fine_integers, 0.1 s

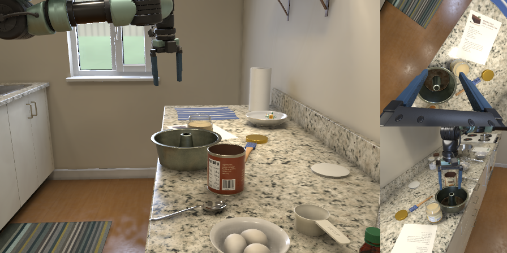R 62 488 1164, -6 11 -99, 27 96 9, 80. Camera 937 -353 1319, -65 71 -26, 74 68 0
6155,48825,116446,-4070,-30351,-1487,8000

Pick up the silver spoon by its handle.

6155,48825,116446,-4070,-30351,-1487,8000
